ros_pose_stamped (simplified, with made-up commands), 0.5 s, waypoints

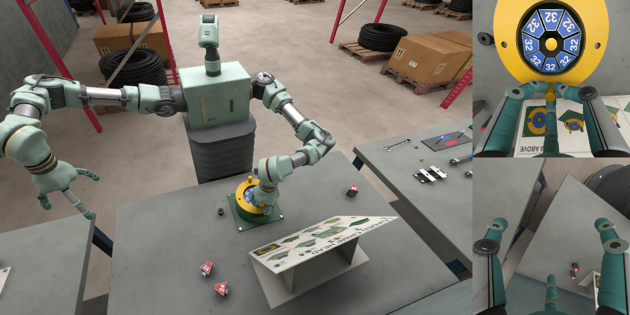R 385 -521 1153, 0 0 -100, 0 100 0, 142, tips 0 -82 147, 71 41 147, -71 41 147. L 483 57 971, -7 -1 -100, -50 86 3, 10, tips 0 11 145, 12 -7 146, -12 -7 145. Base. Camera 860 -168 1702, -65 21 -73, 30 95 0
right_pose: {position: {x: 0.3849, y: -0.5211, z: 1.1529}, orientation: {x: -0.001, y: -1.000, z: -0.001, w: 0.000}}
right_gripper: {position: 0.1421}
right_thumb: {thumb_x: 0.0000, thumb_y: -0.0818, thumb_z: 0.1467}
right_index: {index_x: 0.0707, index_y: 0.0408, index_z: 0.1467}
right_middle: {middle_x: -0.0707, middle_y: 0.0408, middle_z: 0.1467}
left_pose: {position: {x: 0.4831, y: 0.0575, z: 0.9710}, orientation: {x: 0.261, y: -0.965, z: -0.006, w: 0.033}}
left_gripper: {position: 0.0096}
left_thumb: {thumb_x: 0.0000, thumb_y: 0.0109, thumb_z: 0.1453}
left_index: {index_x: 0.0116, index_y: -0.0071, index_z: 0.1457}
left_middle: {middle_x: -0.0118, middle_y: -0.0073, middle_z: 0.1451}
base: {forward: 0.0000, left: 0.0000, turn_left: 0.000}

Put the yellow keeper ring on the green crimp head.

right_pose: {position: {x: 0.3851, y: -0.5212, z: 1.1528}, orientation: {x: -0.001, y: -1.000, z: 0.000, w: 0.000}}
left_pose: {position: {x: 0.4826, y: 0.0577, z: 0.9550}, orientation: {x: 0.261, y: -0.965, z: -0.006, w: 0.035}}
left_gripper: {position: 0.0328}
left_thumb: {thumb_x: 0.0000, thumb_y: -0.0186, thumb_z: 0.1237}
left_index: {index_x: -0.0254, index_y: 0.0130, index_z: 0.1097}
left_middle: {middle_x: 0.0242, middle_y: 0.0119, middle_z: 0.1131}
base: {forward: -0.0001, left: 0.0001, turn_left: 0.000}
